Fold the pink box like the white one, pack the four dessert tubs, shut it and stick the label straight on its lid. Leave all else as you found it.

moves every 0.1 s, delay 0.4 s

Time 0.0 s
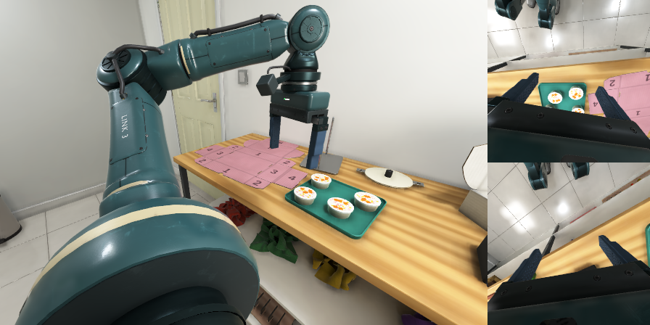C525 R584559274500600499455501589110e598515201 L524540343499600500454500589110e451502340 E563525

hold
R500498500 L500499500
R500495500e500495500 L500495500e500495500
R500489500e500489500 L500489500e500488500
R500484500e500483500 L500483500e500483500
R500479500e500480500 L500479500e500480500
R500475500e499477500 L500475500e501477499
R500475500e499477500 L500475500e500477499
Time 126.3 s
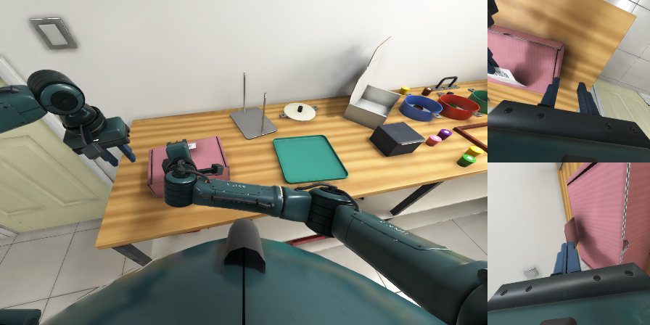C549 R452599352473537589511593465000e542587295 L419597338500599514405504470035e373541271 E500549

R502514494502500500500 L534513539
R501513495503500501500 L534521529
R501511497 L532528519
L521529509
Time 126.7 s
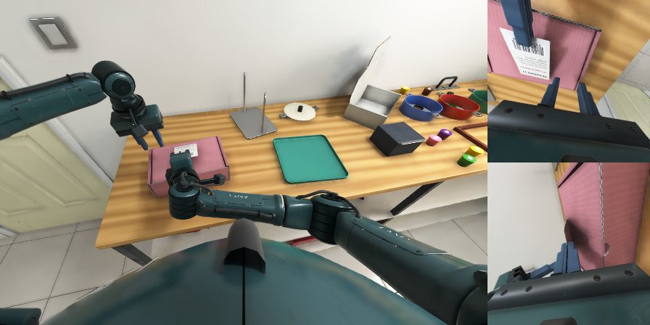C549 R453605349473534590510594467000e543590292 L432601357497599513405501469035e387543290 E500549

R500500500500500500516 L509524504
R500497500 L501515501
R500496498
R502497492e503499501
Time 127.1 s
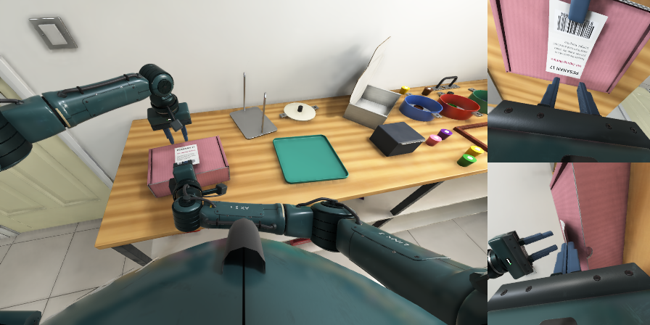C549 R454610347472531591509595470000e544593290 L446609369496599513405500470035e403547303 E500549

R505498484
R509501472497499499500
R511506465494499498484
R507518477495500498500
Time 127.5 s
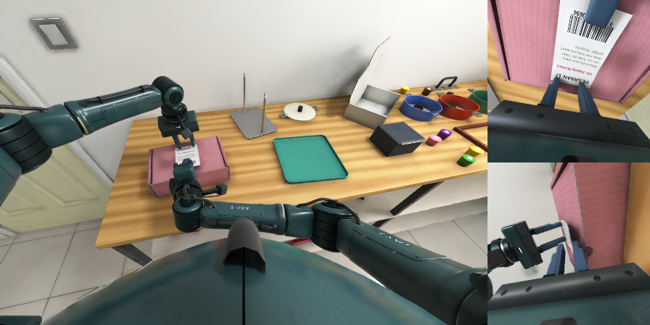C549 R454609347472531591509595470016e544593290 L448615371496599513405500470035e406550304 E500549

R502528494
R498524507
R496512511 L500503499
R497503509 L501503493
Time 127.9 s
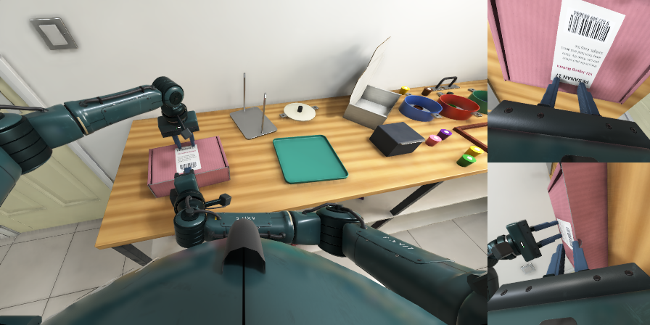C549 R457610336472535589510594466014e548596288 L448615371496599514405500470035e406550304 E500549

L504504486
L506504477
R500500501 L508505472499500500500
L509505469e488498493
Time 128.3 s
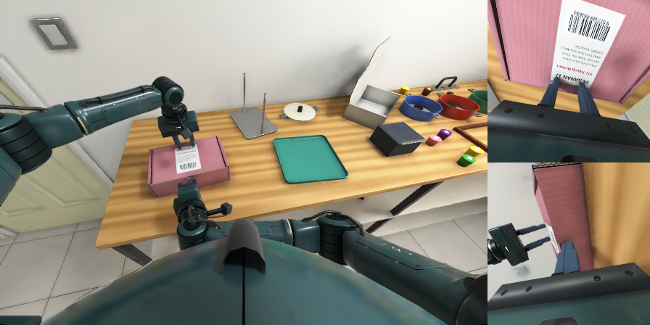C549 R457619337473537589511593465000e548597286 L448615371496599514405500470035e406550304 E500549

L510505468
L509505470
L507505473
L506505478
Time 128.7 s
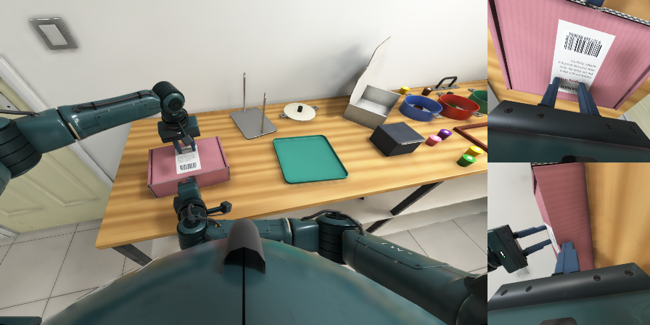C549 R457619337472537589511593465000e548597286 L450615364495599515405500470035e402551301 E500549

L504505483
L502504489
L501504493
hold
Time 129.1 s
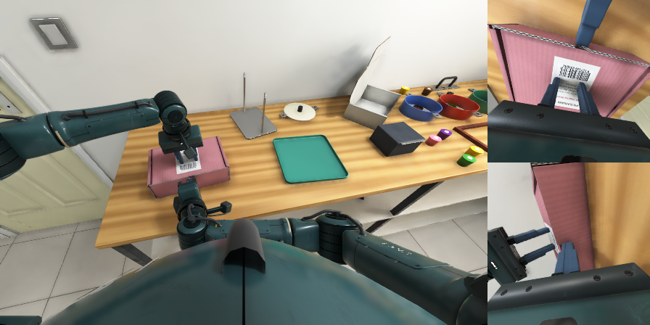C549 R457619337472537589511593465000e548597286 L454616353495599515405500470035e398550299 E500549

hold
R509493493498500499530e510498504 L498490497
R520485486495500499500 L494476496
R532478486492500498500 L482466494
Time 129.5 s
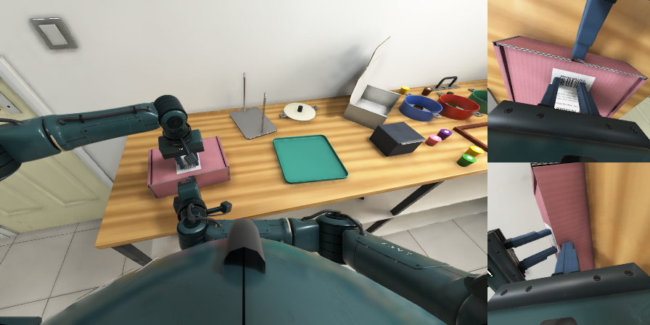C549 R457619337472537589511593465000e548597286 L455616349495599514405500470035e397550298 E500549

R539474492490500497500 L469468490
R536476497491500497500 L459474488
R529481499493500497500 L458480487
R517489499496500498500 L463485488e476488474
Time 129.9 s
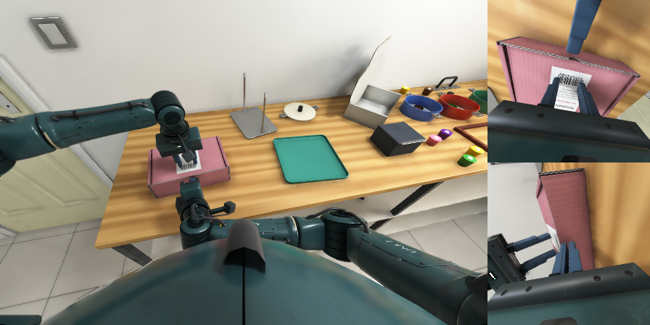C549 R461616334473540587512592462008e552597287 L454611348496599513405500470035e396548297 E500549

Re504496503 L472489491e483491480
L484494496
hold
L500500500
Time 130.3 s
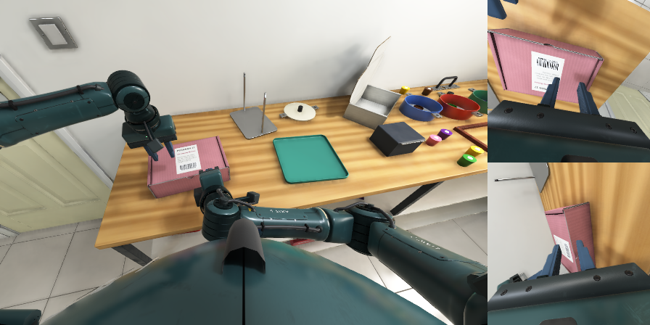C549 R476606332474551582516586451030e563595289 L439600343496599514405500470035e384543287 E500549

hold
hold
hold
hold
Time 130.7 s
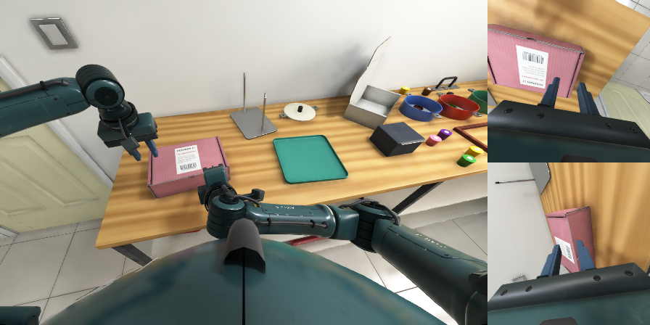C549 R477605332474553581516585450030e565594290 L431597341496599513405500470035e379541281 E500549

hold
hold
hold
hold
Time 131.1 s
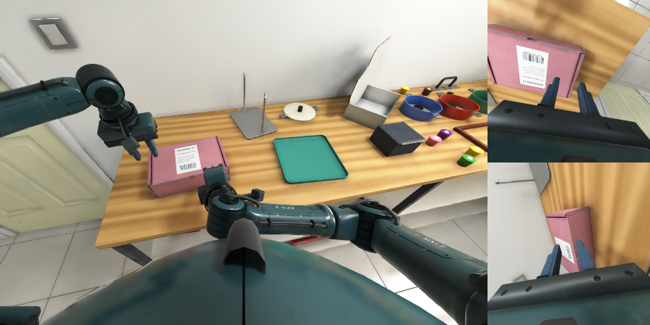C549 R477605332474553581516585450030e565594290 L431597341496599513405500470035e379541282 E500549

hold
hold
hold
hold
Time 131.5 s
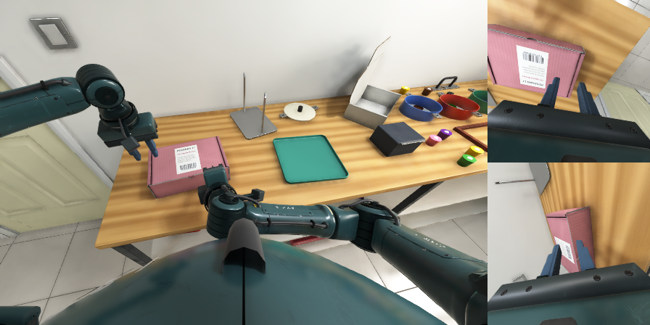C549 R477605332474553581516585450030e565594290 L431597341496599513405500470035e379541282 E500549

done
